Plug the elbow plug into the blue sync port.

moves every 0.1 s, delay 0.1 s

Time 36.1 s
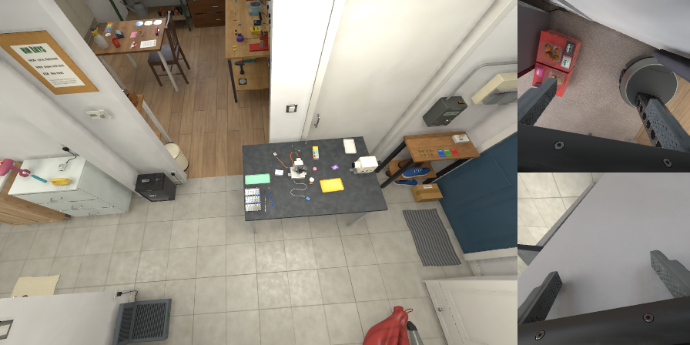C564 R542913585473588460593534513110e558895678 L786858620500600500402500480110e791765677

hold
B497500498
B490500494
B479500488
B468500483
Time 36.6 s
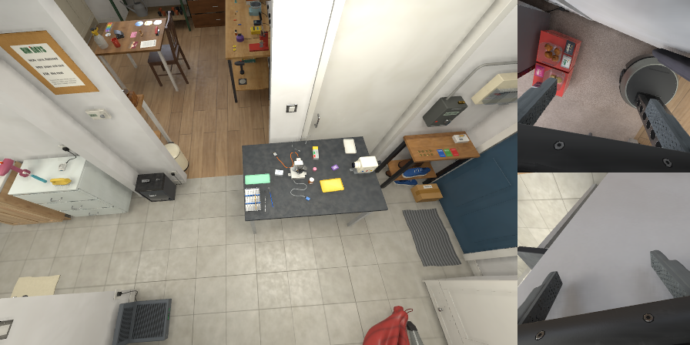C564 R540914590472588461593534512110e558895684 L785858621500600501402500481110e791765679

B458501477
R499499504e509502499 L498498504 B451501472
Re513504498 B443502469
R500500500 B437502466
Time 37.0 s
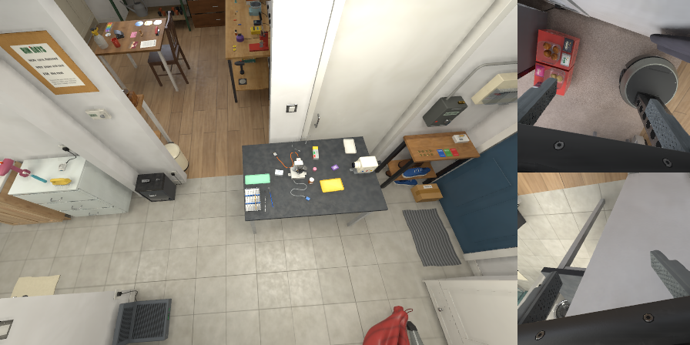C564 R530914618470588463594534505110e558896709 L776858631500600500401500489110e787765687

Re506501499 B434502464
B431502463
B430503462
L500500500 B431503462
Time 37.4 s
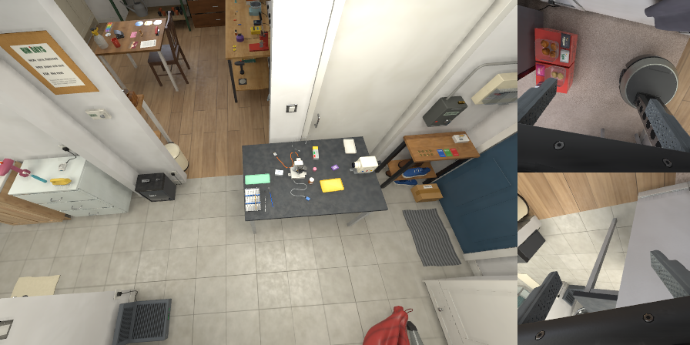C564 R520914660466588467594534494110e560896746 L766858645500600500400500500110e783765699

B435502465
B439502469
B444502470
B453501474
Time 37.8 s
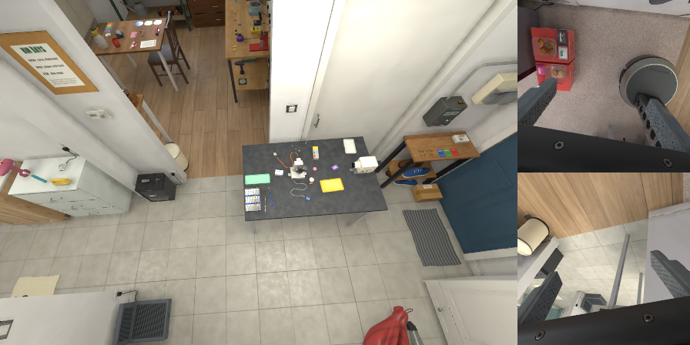C564 R516913698463588470593534485110e563896780 L759858658500600500400500510110e781765710

B462501480
Re496499502 L500501498 B472501485
Re484496507 L501502497 B482501491
B492500497
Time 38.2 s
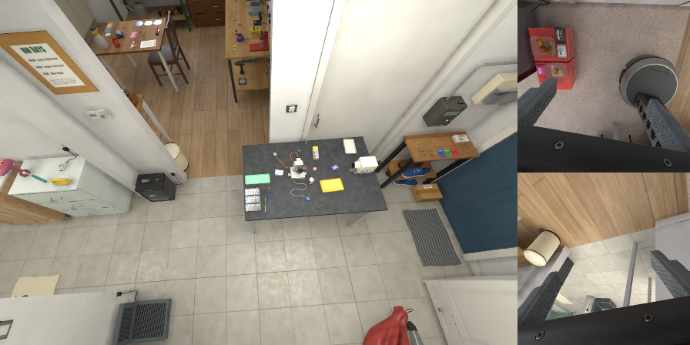C564 R515913716461588472592534480110e564895797 L756858665500600500401500515110e781765716

R500500498 L500500498
hold
hold
hold
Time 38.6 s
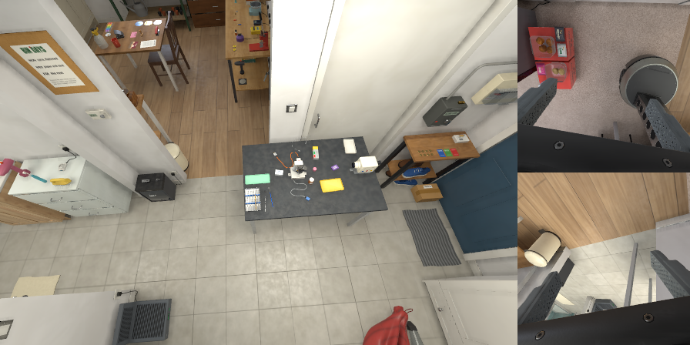C564 R515913716461588472592534481110e562895798 L756858665500600500401500514110e781765717

hold
hold
hold
hold
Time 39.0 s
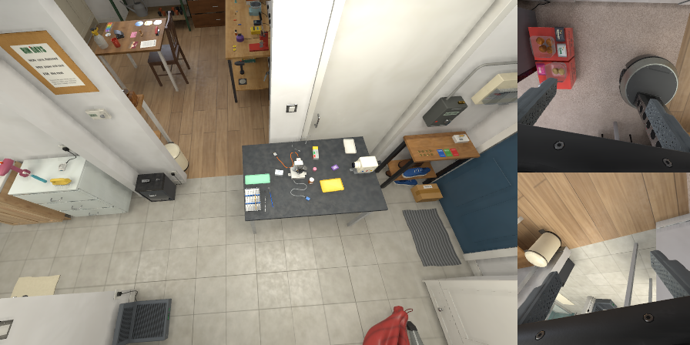C564 R515913716461588472592534480110e562895798 L756858665500600500401500515110e781765717

hold
hold
L500501501499500501500
L499503500499499502500
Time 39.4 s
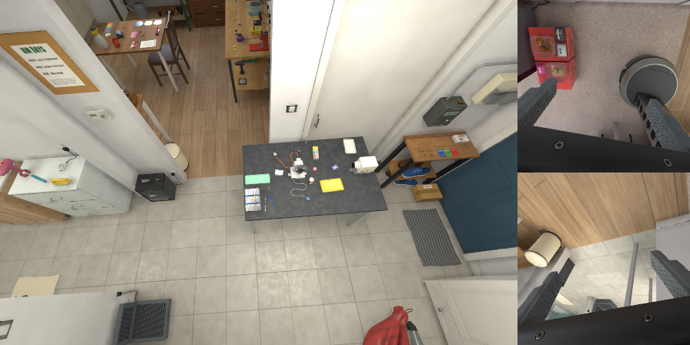C564 R515913716461588472592534480110e562895798 L756858665499600500401499515110e781765717

L499505500498499504500
L498506500498499505500
L497507499497499505500
L495508498496499506500e511521509
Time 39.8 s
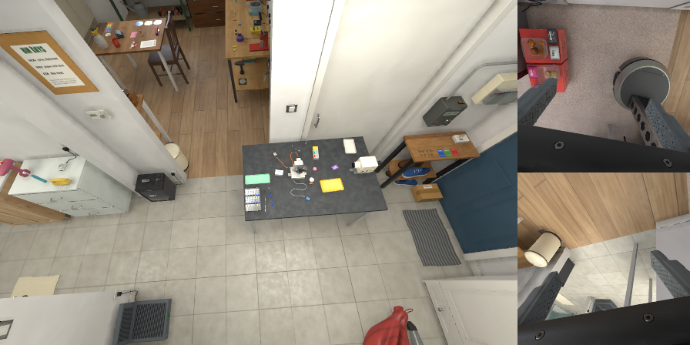C564 R515913716461588472592534480110e562895798 L755860665493600497401493513110e784770720

L493510497496499507500e513527510
L490511496496500508500e512530508
L487512494496500508500e512532506
L483513492495501509500e511534504
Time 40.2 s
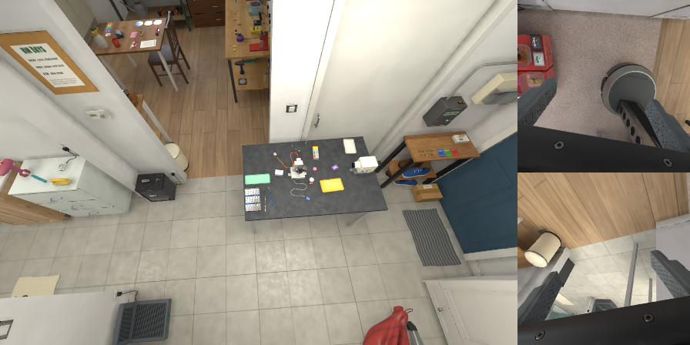C564 R515913716461588472592534480110e562895798 L751865663482598491402483513110e789782724

L478514489495502510500e511537502
L473513487494504510500e507539496
L469511484494505510500e505540491
L463509482494506511500e503542486
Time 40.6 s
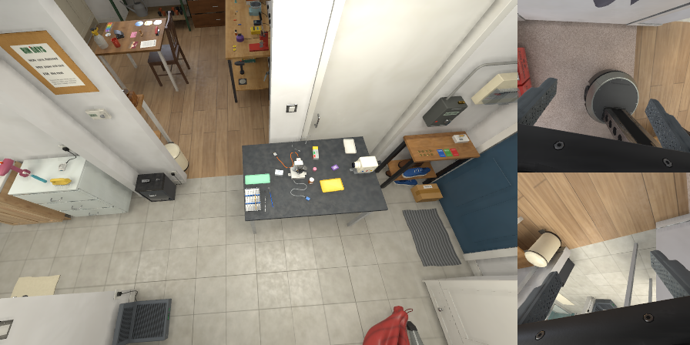C564 R515913716461588472592534480110e562895798 L740870658467593484407470520110e793799722

L458507479494508511500
L452504477493510510500
L448501477492511509500e492535469
L444496477492512508500e488527465
